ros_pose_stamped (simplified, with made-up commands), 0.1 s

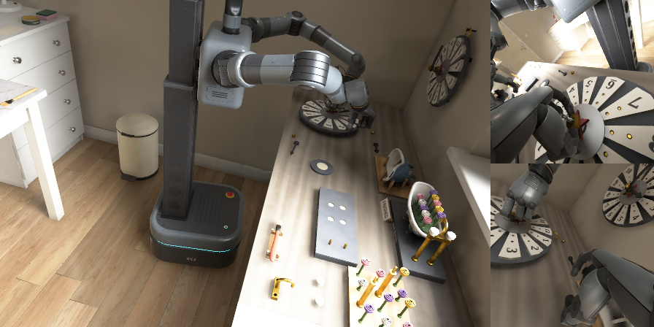R 595 -83 878, 1 0 -100, 82 57 0, 21, tips 17 20 108, 26 72 109, 6 44 75, -13 40 67. L 557 173 823, 2 -1 -100, 53 85 0, 10, tips 17 -27 108, 25 -63 109, 6 -45 63, -14 -43 56. Base. Camera 117 -1282 1530, 5 80 -60, 99 5 15
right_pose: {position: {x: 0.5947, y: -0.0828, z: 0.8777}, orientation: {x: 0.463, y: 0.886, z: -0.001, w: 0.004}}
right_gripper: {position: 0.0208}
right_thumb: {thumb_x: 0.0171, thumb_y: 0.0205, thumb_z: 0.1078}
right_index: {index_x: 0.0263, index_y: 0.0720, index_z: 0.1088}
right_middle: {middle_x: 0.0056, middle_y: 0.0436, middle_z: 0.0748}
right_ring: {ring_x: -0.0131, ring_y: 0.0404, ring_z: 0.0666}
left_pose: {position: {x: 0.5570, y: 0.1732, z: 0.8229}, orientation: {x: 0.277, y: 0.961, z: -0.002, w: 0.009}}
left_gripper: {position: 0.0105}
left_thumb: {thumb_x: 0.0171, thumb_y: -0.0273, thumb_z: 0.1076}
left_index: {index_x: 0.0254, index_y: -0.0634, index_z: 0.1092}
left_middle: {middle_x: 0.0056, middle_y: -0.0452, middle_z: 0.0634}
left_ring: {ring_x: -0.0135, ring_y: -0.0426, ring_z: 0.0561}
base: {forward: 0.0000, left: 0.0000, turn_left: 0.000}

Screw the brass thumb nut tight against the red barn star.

right_pose: {position: {x: 0.5947, y: -0.0829, z: 0.8776}, orientation: {x: 0.463, y: 0.886, z: 0.000, w: 0.004}}
right_gripper: {position: 0.0215}
right_thumb: {thumb_x: 0.0170, thumb_y: 0.0196, thumb_z: 0.1077}
right_index: {index_x: 0.0263, index_y: 0.0714, index_z: 0.1089}
right_middle: {middle_x: 0.0056, middle_y: 0.0437, middle_z: 0.0745}
right_ring: {ring_x: -0.0133, ring_y: 0.0404, ring_z: 0.0659}
left_pose: {position: {x: 0.5550, y: 0.1717, z: 0.8231}, orientation: {x: 0.494, y: 0.869, z: 0.000, w: 0.005}}
left_gripper: {position: 0.0000}
left_thumb: {thumb_x: 0.0176, thumb_y: -0.0328, thumb_z: 0.1054}
left_index: {index_x: 0.0244, index_y: -0.0550, index_z: 0.1056}
left_middle: {middle_x: 0.0056, middle_y: -0.0453, middle_z: 0.0633}
left_ring: {ring_x: -0.0134, ring_y: -0.0422, ring_z: 0.0564}
